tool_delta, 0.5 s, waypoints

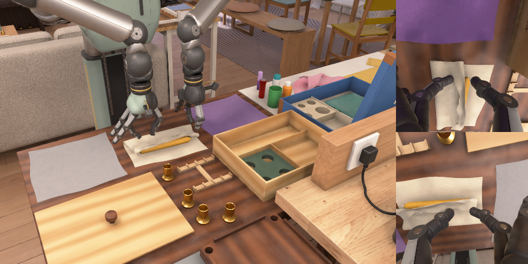R -164 617 933, 0 100 0, -91 0 -41, 26, tips 0 -23 145, 23 101 130, 0 21 147, -23 98 133. L -12 641 1033, 1 100 -3, 44 -4 -90, 29, tips 0 24 145, 23 -102 129, 0 -22 146, -23 -99 133. Base. Camera 1505, 0 55 84, 100 0 0

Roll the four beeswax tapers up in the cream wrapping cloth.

R490491531500500497500t500500500i500502499m500500500r500503497 L501498513500500500501t500500500i500500500m500500500r500496496
